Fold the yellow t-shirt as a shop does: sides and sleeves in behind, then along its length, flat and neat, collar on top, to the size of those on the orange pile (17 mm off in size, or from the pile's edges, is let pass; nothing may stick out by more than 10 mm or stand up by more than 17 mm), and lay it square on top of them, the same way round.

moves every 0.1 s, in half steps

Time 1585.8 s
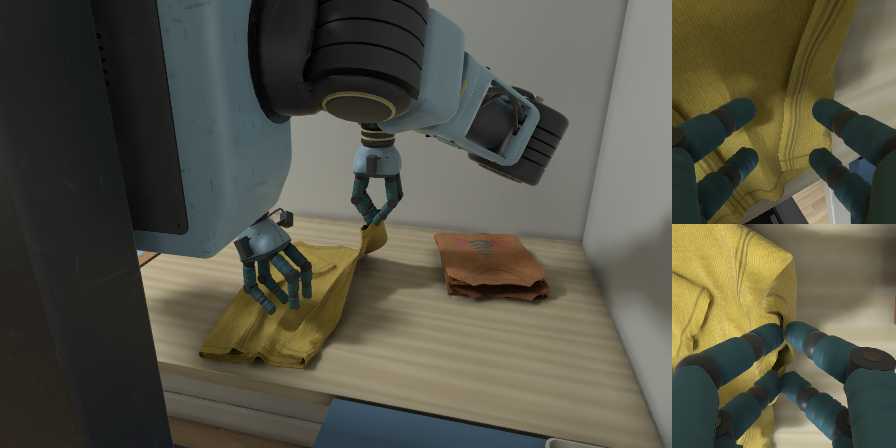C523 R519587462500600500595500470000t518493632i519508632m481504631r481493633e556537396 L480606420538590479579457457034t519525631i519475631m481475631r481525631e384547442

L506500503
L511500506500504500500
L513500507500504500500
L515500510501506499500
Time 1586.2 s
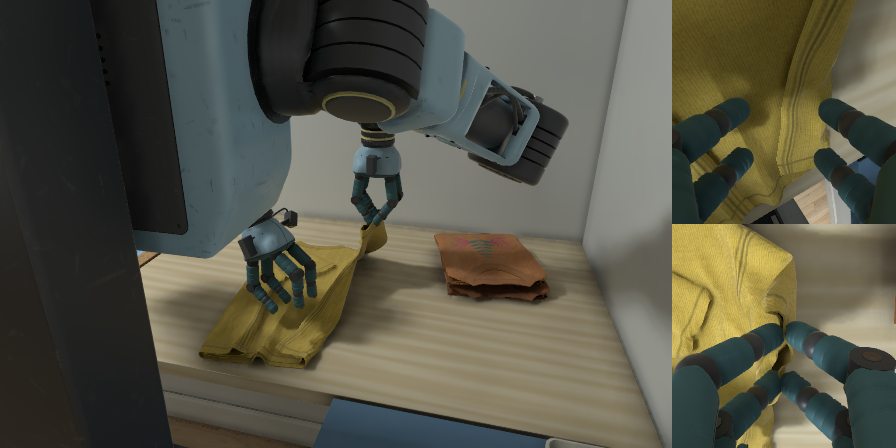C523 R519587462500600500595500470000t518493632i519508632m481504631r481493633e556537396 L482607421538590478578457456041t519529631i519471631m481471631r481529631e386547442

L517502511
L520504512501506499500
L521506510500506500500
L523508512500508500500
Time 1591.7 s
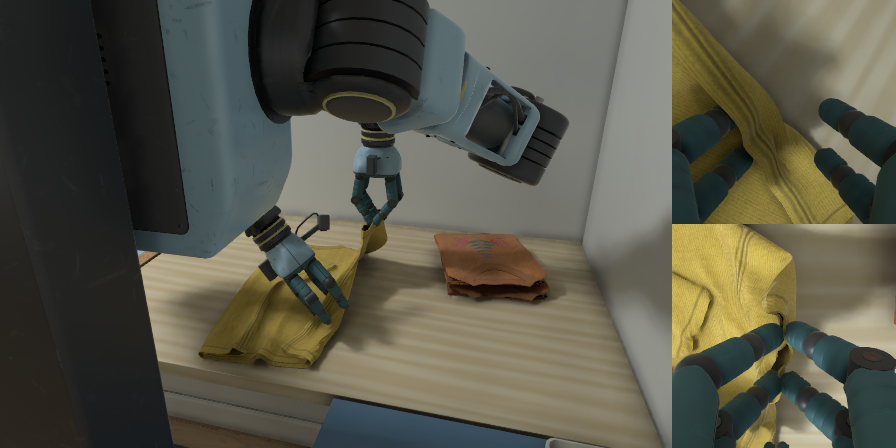C523 R519587462500600500595500470000t518493632i519508632m481504631r481493633e556537396 L497610420558580484528462412042t519529631i519471631m481471631r481529631e392547443

L499498496507498490500
hold
L500498497501498496500
hold
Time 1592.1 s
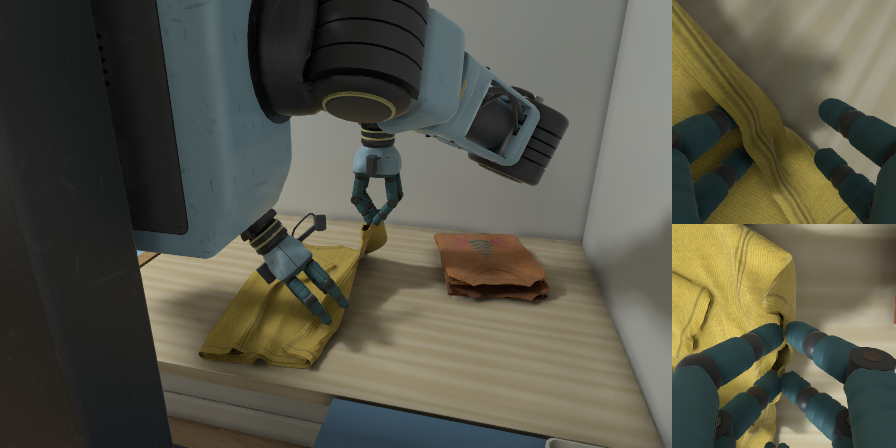C523 R519587462500600500595500470000t518493632i519508632m481504631r481493633e556537396 L497610420562577487527463411042t519529631i519471631m481471631r481529631e390549442

hold
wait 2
L500500497500496500500
L503500497500492500500
L506500497499490501500
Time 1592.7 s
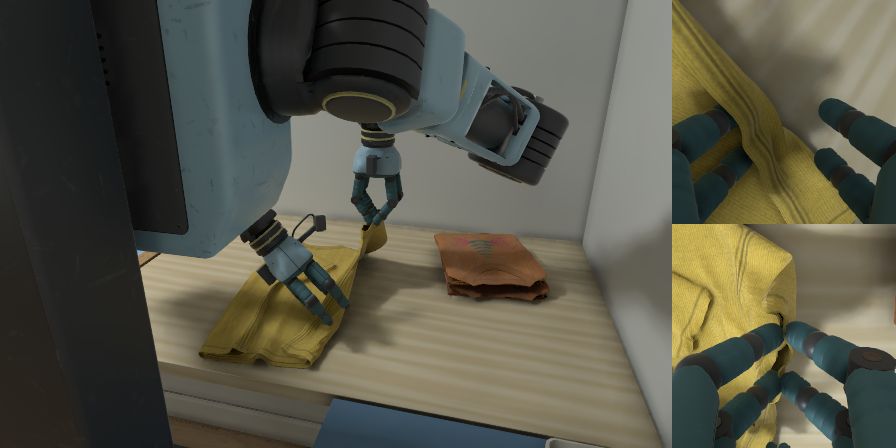C523 R519587462500600500595500470000t518493632i519508632m481504631r481493633e556537396 L497610420562577488529463412042t519529631i519471631m481471631r481529631e390549441

L507500499499488501500
L509500497499486501500
L507500496500482500500
L507498496500480500500
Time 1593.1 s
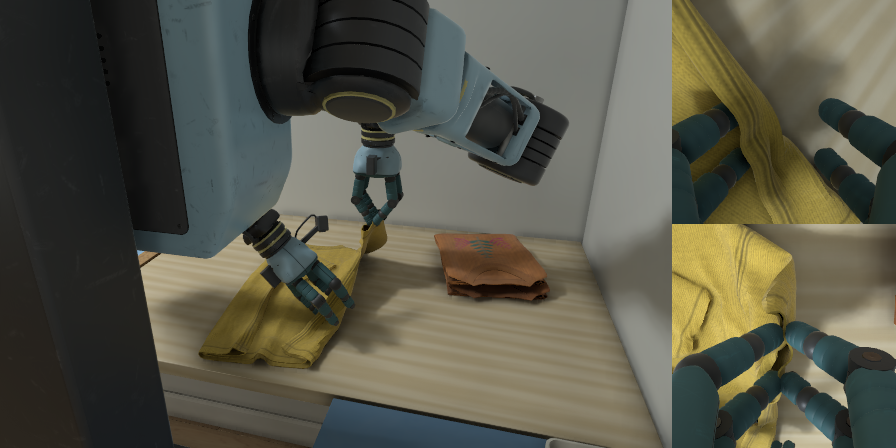C523 R519587462500600500595500470000t518493632i519508632m481504631r481493633e556537396 L499610420563578493538462415042t519529631i519471631m481471631r481529631e391552439

L504498496499478501500
L504498496499476501500
L503500497499474501500
L501500496499474501500
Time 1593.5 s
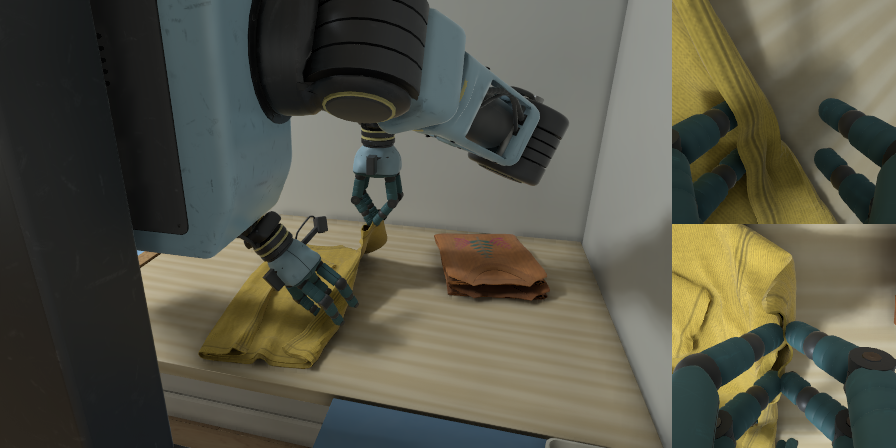C523 R519587462500600500595500470000t518493632i519508632m481504631r481493633e556537396 L500611419562578501550462422042t519529631i519471631m481471631r481529631e391556436

L500498497499474501500
L497498494497480503500
L494498491496484504500
L489498483494492506500
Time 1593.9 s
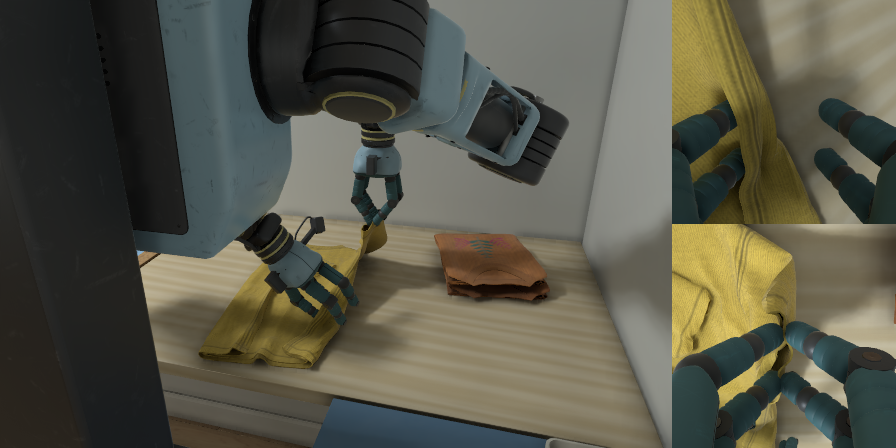C523 R519587462500600500595500470000t518493632i519508632m481504631r481493633e556537396 L499610419560580507559461429042t519529631i519471631m481471631r481529631e392559433

L483500474493496507500
L480500472493500507500
L480500472493500504500
L486498480
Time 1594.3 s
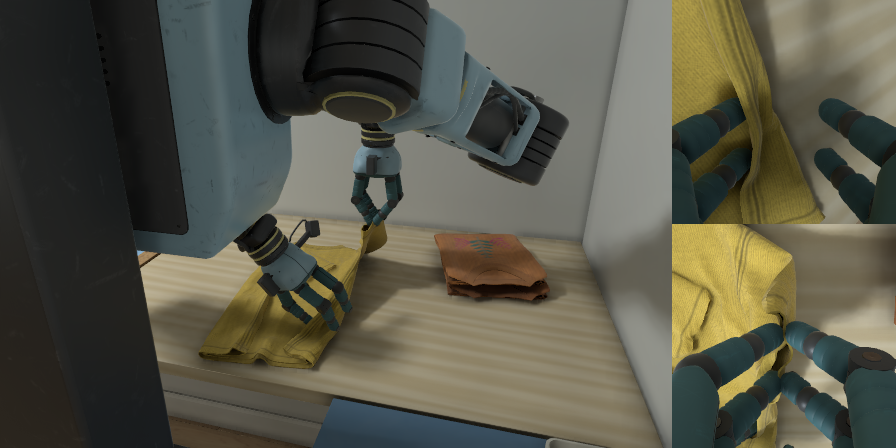C523 R519587462500600500595500470000t518493632i519508632m481504631r481493633e556537396 L497610415557582504561461431042t519529631i519471631m481471631r481529631e391560432

hold
L499498496499500501500
hold
hold
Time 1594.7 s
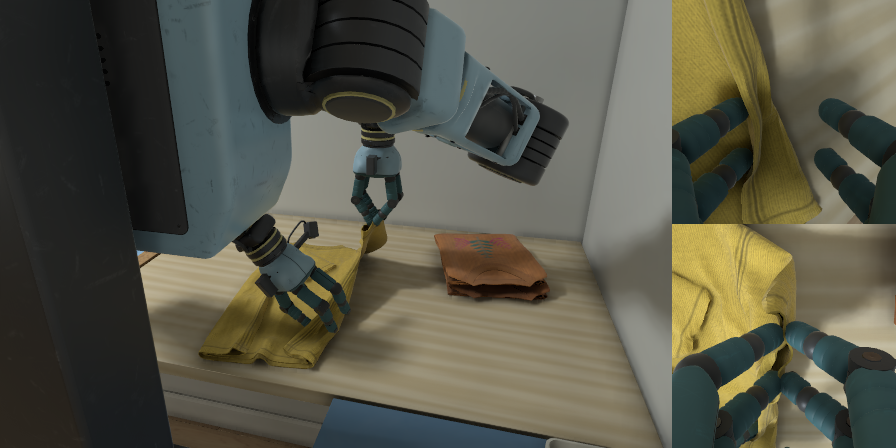C523 R519587462500600500595500470000t518493632i519508632m481504631r481493633e556537396 L496610414557582503562460432042t519529631i519471631m481471631r481529631e391560432

hold
L496500496499500501500
L494500494497498503500
L493500490494498503500
L493500490493498504500
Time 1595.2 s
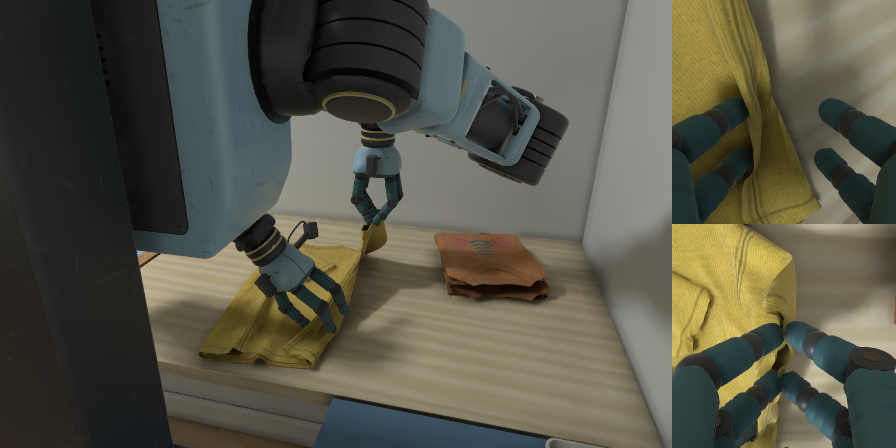C523 R519587462500600500595500470000t518493632i519508632m481504631r481493633e556537396 L495610413556583503562460433042t519529631i519471631m481471631r481529631e391560432

L490500487491496506500
L489500486490496507500
L489500483489496508500
L490500484489496508500
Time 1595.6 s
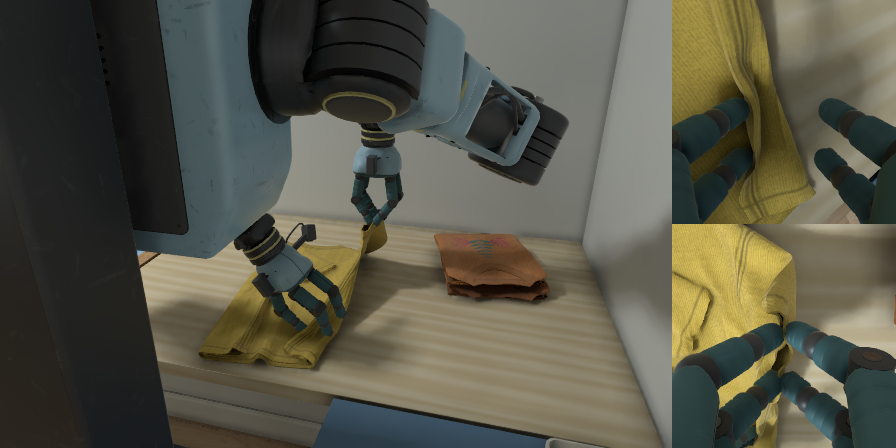C523 R519587462500600500595500470000t518493632i519508632m481504631r481493633e556537396 L494611411553585499565459436042t519529631i519471631m481471631r481529631e391560431

L490500484489496508500
L492502486489496508500e506496506
L492502486489496508500
L493500490490496507500
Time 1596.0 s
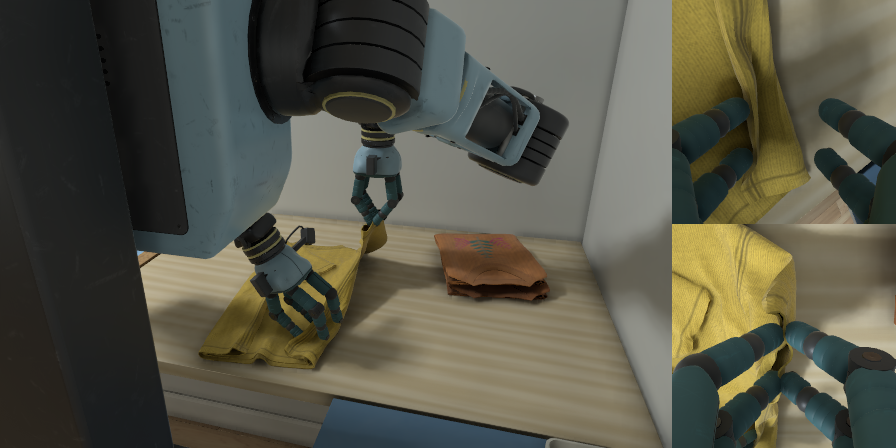C523 R519587462500600500595500470000t518493632i519508632m481504631r481493633e556537396 L492611408548588494569458441042t519529631i519471631m481471631r481529631e392560432

L494500491493498504500
L496500493494498503500
hold
hold
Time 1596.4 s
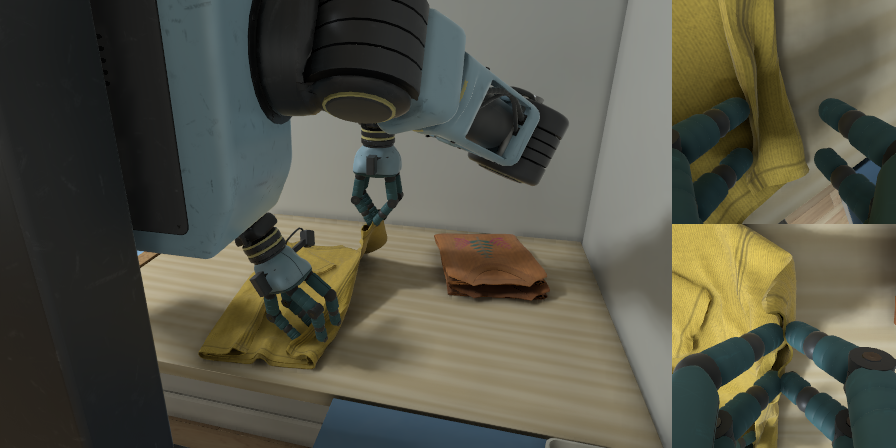C523 R519587462500600500595500470000t518493632i519508632m481504631r481493633e556537396 L492611407546588491571457444042t519529631i519471631m481471631r481529631e393560432

hold
L497500500499500501500t500499500i500501500r500499500
L497500500499500504500t500494498i500510498m500509498r500491498
L496502501t500495500i500505500m500505500r500495500
L496502501499500504500t500496500i500505500m500504500r500495500
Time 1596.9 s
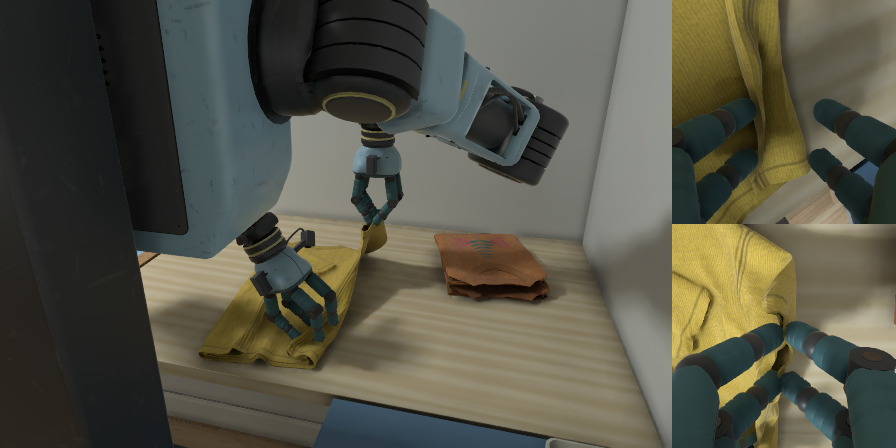C523 R519587462500600500595500470000t518493632i519508632m481504631r481493633e556537396 L491611407544589491572458444032t519524630i519477631m481476630r481524630e393560432

L494504503499498504500t500497501i500503501m500503501r500496501
L494504503499498504500t500496500i500505500m500504500r500496500
L494504503500498506500t500495500i500505500m500504500r500495500
L494504503t500495500i500505500m500505500r500495500
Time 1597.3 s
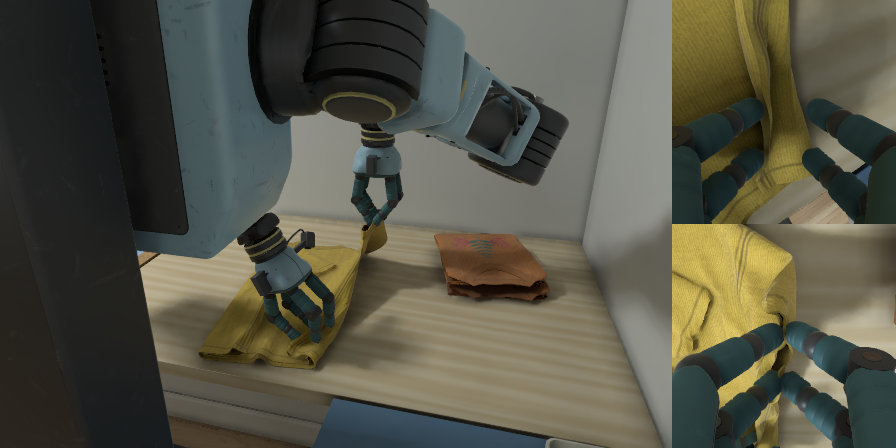C523 R519587462500600500595500470000t518493632i519508632m481504631r481493633e556537396 L491612408543590490573459445025t519521631i519480631m481479631r481520631e393560432

L494502503500500506500t500495500i500505500r500495500
L493504504t500495500i500505500m500504500r500495500
L493502504t500495500i500505500m500505500r500495500
L491502503t500495500i500505500r500495500
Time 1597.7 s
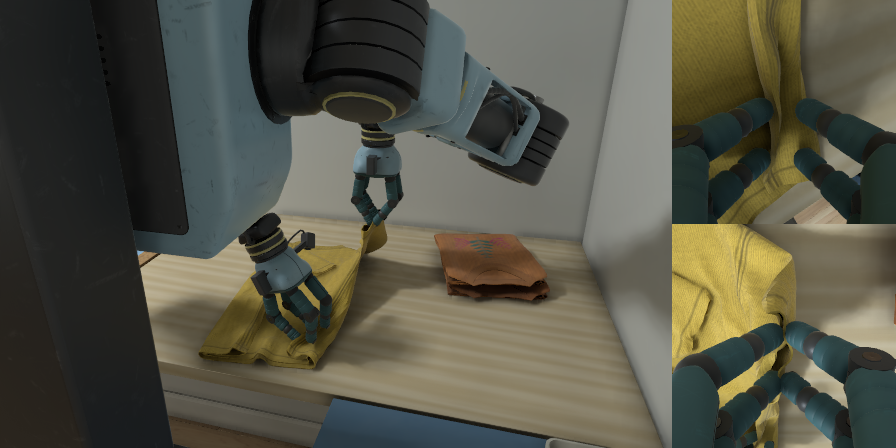C523 R519587462500600500595500470000t518493632i519508632m481504631r481493633e556537396 L490613409540591490575462445011t519514631i519486631m481484631r481514631e394559433

L491502503t500495500i500505500m500504500r500495500
L493502501t500495500i500505500m500505500r500495500
L494502503t500495500i500505500r500495500
Lt500495500i500505500m500505500r500495500
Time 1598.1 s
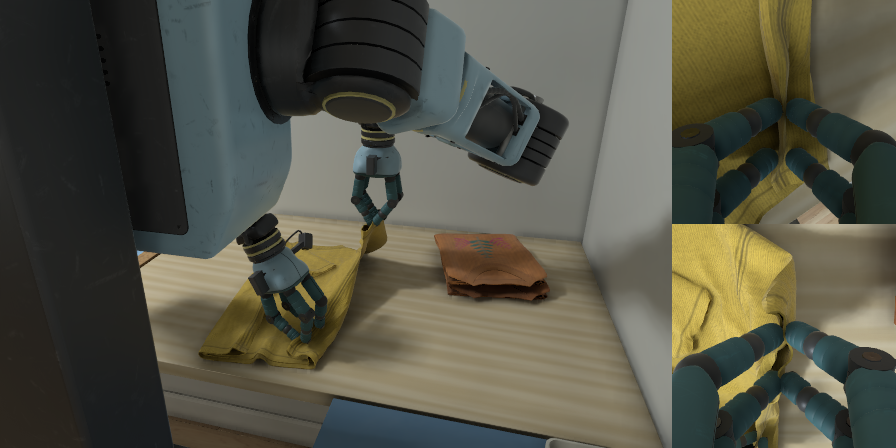C523 R519587462500600500595500470000t518493632i519508632m481504631r481493633e556537396 L489613409540591490574462445001t519508631i519491631m481489631r481508631e393559433

Lt500495500i500506500m500505500r500495500
L497500500t500494499i500507499m500505500r500495500
Lt500497499i500503499m500506500r500494500
Li500503498m500507499r500493499
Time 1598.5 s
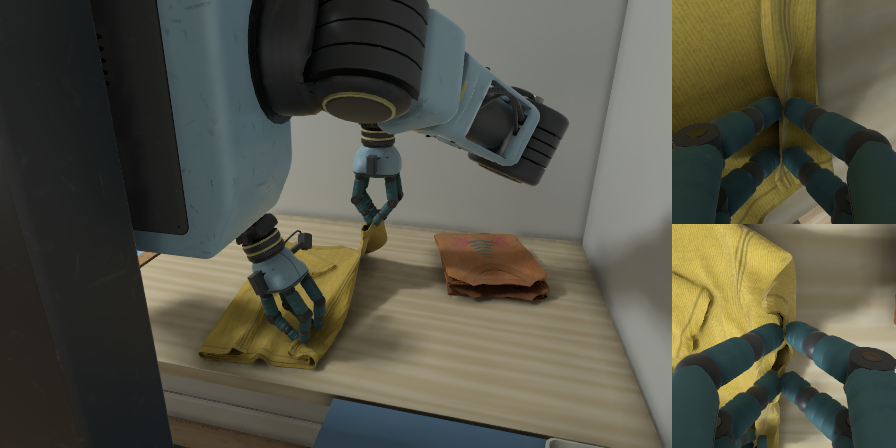C523 R519587462500600500595500470000t518493632i519508632m481504631r481493633e556537396 L488614410540591490574462445000t519507633i519491633m481490633r481506633e392559433

Lm500509498
Lt500485493i500522489m500520489r500480489
Lt500475485i500536476m500535475r500465474
Lt500468477i500545462m500544461r500456460
Lm500544462
hold
hold
Lt499471479i500546461
Lt499471480
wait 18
Lm500543463
hold
R496498499
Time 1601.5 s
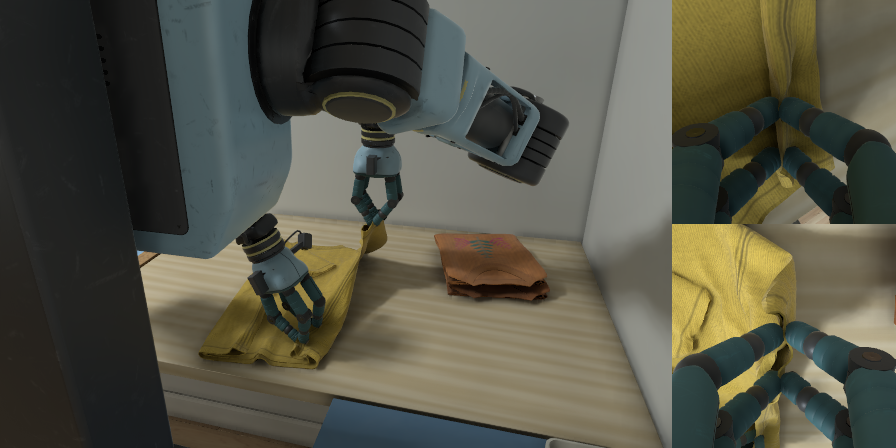C523 R519587462500600500595500470000t518493632i519508632m481504631r481493633e556537396 L488614410540591490575462445000t520504630i519491633m481492632r481505632e392559433

R492494500500498500500 L497496497499498501500
R486490500500496500500 L499494496
R483488500500494500500 L499490496499496501500
R480488500500494500500 L500490497
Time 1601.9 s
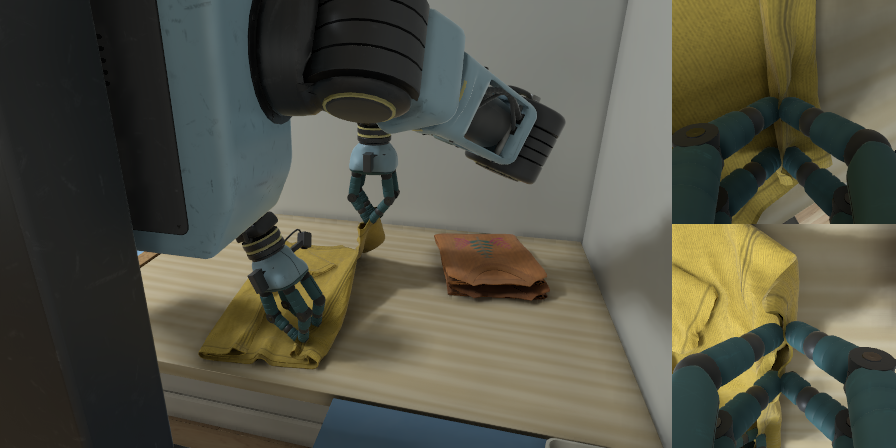C523 R517585462500600500596500472000t518493632i519508632m481504631r481493633e555537396 L488613410539591490576462447000t520504630i519491633m481492632r481505632e393559433

R479490501500492500500 L500490497499496501500
R477490503500492500500 L499490496
R476488501500492500500 L499490496496496501500
R475488503500492500500 L499490496496496501500
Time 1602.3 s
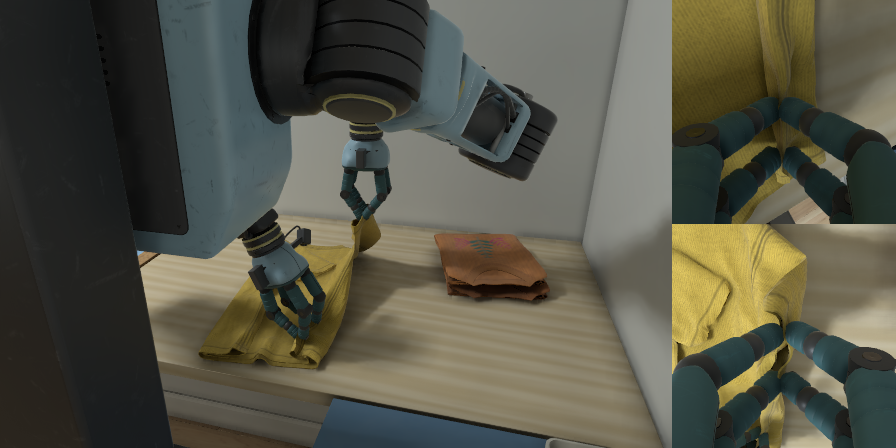C523 R513584463500600500597500476000t518493632i519508632m481504631r481493633e554537398 L488611409539592490577462449000t520504630i519491633m481492632r481505632e393559433

R472488503500490500500 L499490496496494501500
R469490503500490500500 L497488494499494501500
R467492501500488500500 L496488496499494501500
R466492502500488500500 L493488496499494501500
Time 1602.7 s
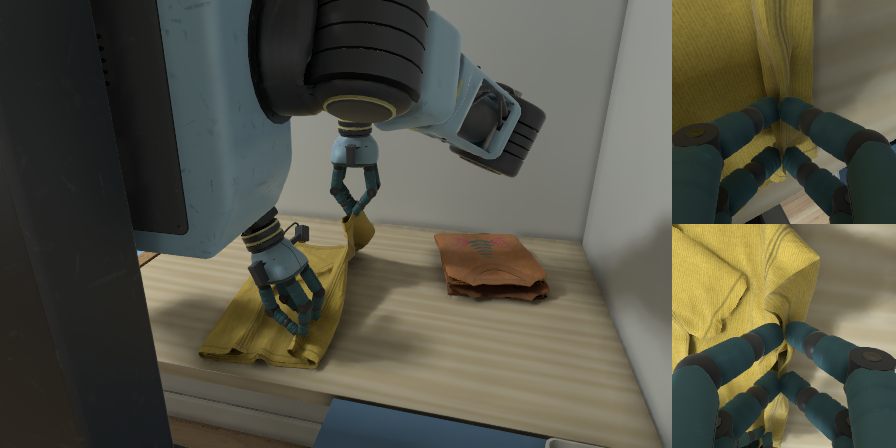C523 R508582464500600500599500483000t518493632i519508632m481504631r481493633e551536401 L488609409538592490579462453000t520504630i519492633m481492632r481505632e393559433

R463494502500486500500 L492488497496492501500
R460496505501486499500 L490488496496492501500
R458502505500484497500 L489490494496492501500
R456506504501484496500 L486492494497492503500
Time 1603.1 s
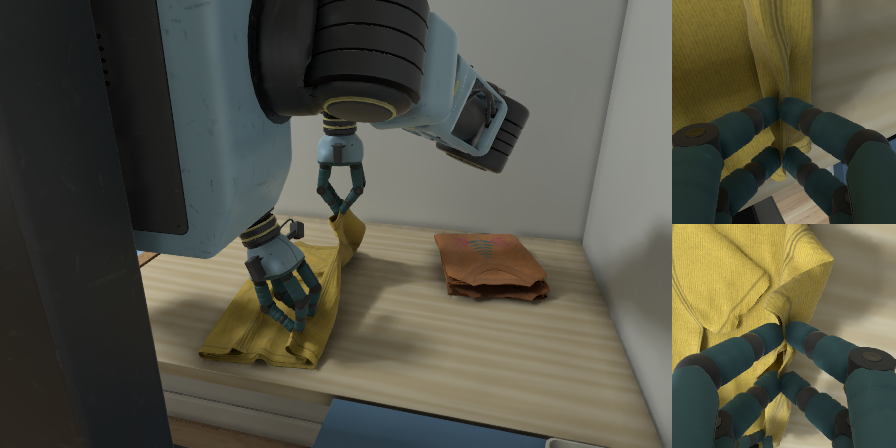C523 R502582465501600500600499490000t518493632i519508632m481504631r481493633e548536404 L487607408538592489581461457000t520504630i519491633m481492632r481505632e392559433

R455512502501484496500 L486492494497490503500
R452518502501482496500 L486494494496490501500
R453522504500482494500 L487496496496490501500
R459522504500484494500 L489498497496492501500
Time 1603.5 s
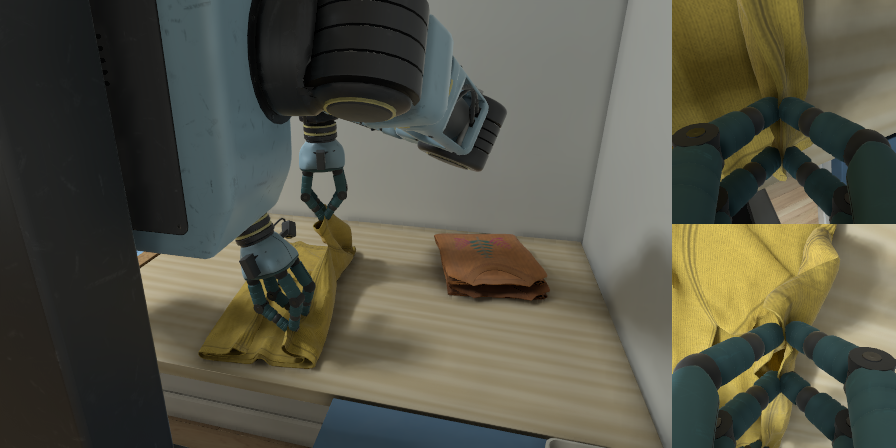C523 R494586466504600500600496502000t518493632i519508632m481504631r481493633e542536408 L484606408538592489584461463000t520504630i519492633m481492632r481505632e390559432

R473514501 L490498498
R486506500501494499500
hold
hold
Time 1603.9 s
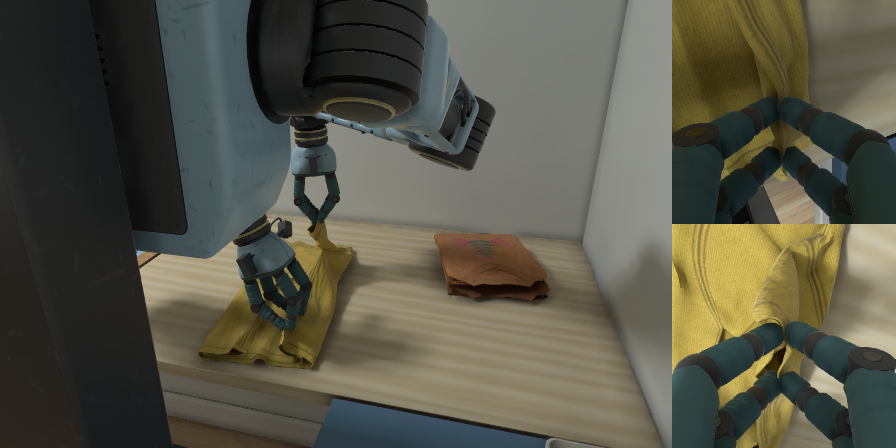C523 R491587466506600501600494506000t518493632i519508632m481504631r481493633e539537409 L483606408538592489585461465000t520504630i519491633m481492632r481505632e389559432

R500498497500500500500
hold
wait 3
R496502499500498500500 L500500497500498500500
R490506498500496497500 L499500496499496501500
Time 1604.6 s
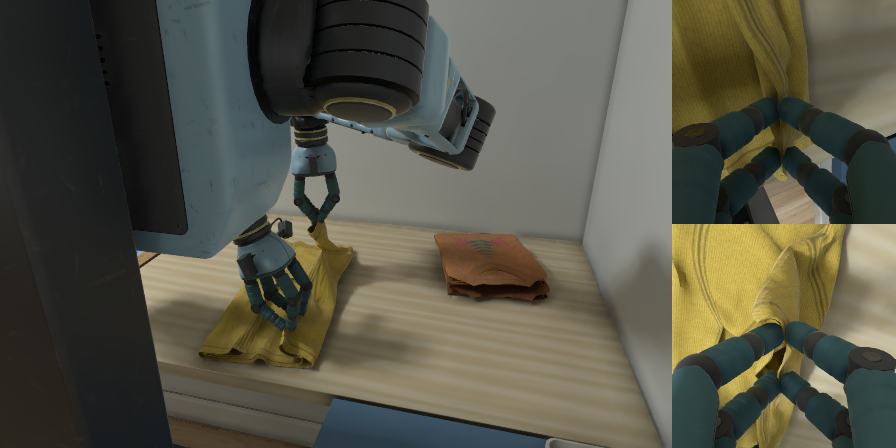C523 R491587466506600500600494506000t518493632i519508632m481504631r481493633e539537409 L484606408538592489585461465000t520504630i519491633m481492632r481505632e389559432

R486510500500494497500 L496500496
R483510500501494496500 L493498496499496501500
R480512500501492496500 L492498494500496500500
R477516500501492496500 L492498494500494500500
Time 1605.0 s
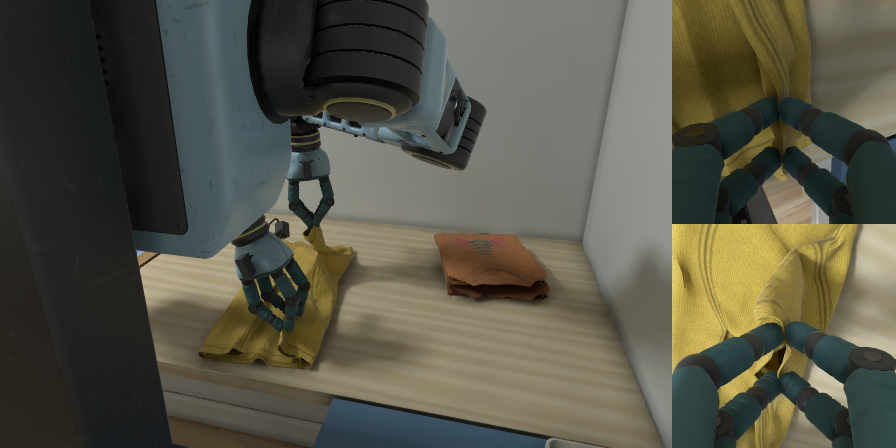C523 R488589467508600501599492510000t518493632i519508632m481504631r481493633e537537411 L482606407537592489586461467000t520504630i519492633m481492632r481505632e388560432

R475518500501490496500 L490500493497492500500
R473522501500490494500 L487500493497492500500
R469524500501488493500 L486500494496492501500
R467526501501488493500 L483500497499492501500
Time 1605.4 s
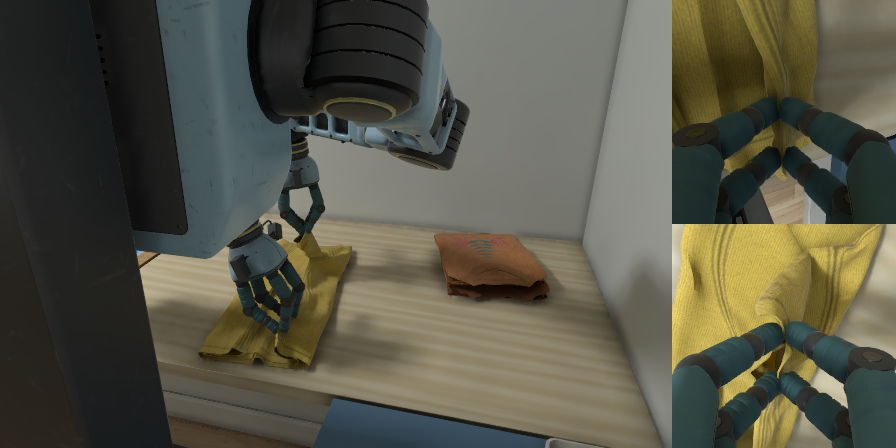C523 R483593467511599502598488516000t518493632i519508632m481503631r481493633e532538412 L480606406538592489588461472000t520504630i519492633m481492632r481505632e386560431

R466528500503488492500 L483500497499492501500
R467530501503488489500 L480504497499492499500
R470532498503488489500 L477508497499492499500
R473534498503488489500 L476512498499492499500
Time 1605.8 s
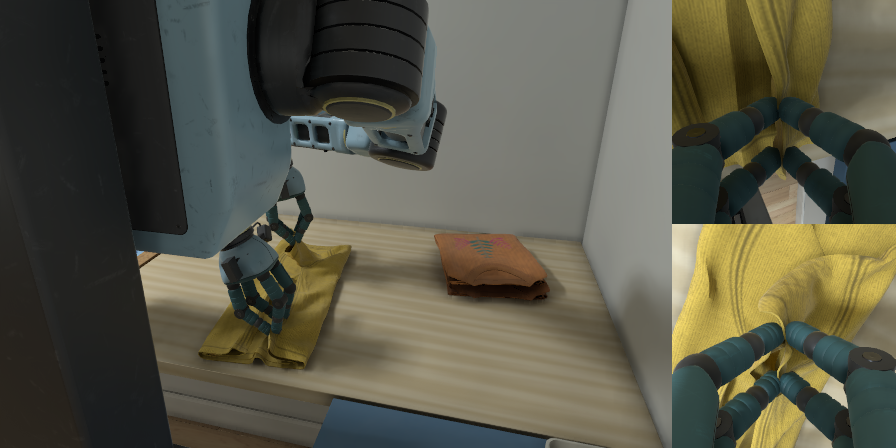C523 R478599468518598504596482523000t518493632i519508632m481503631r481493633e526539414 L477607406539592490589460477000t520504630i519491633m481492632r481505632e383560430

R476534498504490490500 L477514500499492499500
R477532500504492490500 L482516501
R482528498503492492500 L486516500500496500500
R484526498501494493500 L489514500500496500500
